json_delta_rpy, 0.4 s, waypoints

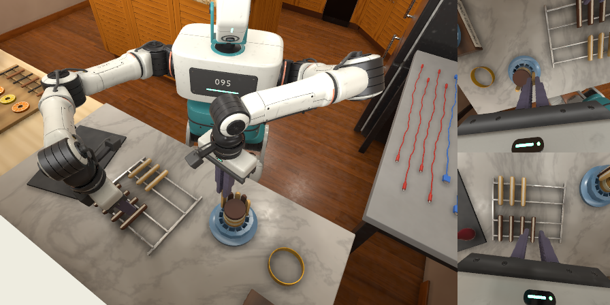R 516 -189 974, -19 12 -98, 54 84 0, 27. L 453 58 1025, 0 0 -100, -52 -85 0, 9. Base. Camera 812 98 1618, -63 -6 -77, -15 99 5

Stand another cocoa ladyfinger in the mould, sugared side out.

{"right": {"position": {"x": -0.1, "y": -1.5, "z": -33.8}, "rotation": {"roll": -0.3, "pitch": -0.7, "yaw": 5.2}}, "left": {"position": {"x": 2.2, "y": 1.2, "z": -8.8}, "rotation": {"roll": -0.1, "pitch": -0.2, "yaw": 0.0}, "grip": 0.05}, "base": {"forward": -0.5, "left": -0.1, "turn_left": 0.0}}
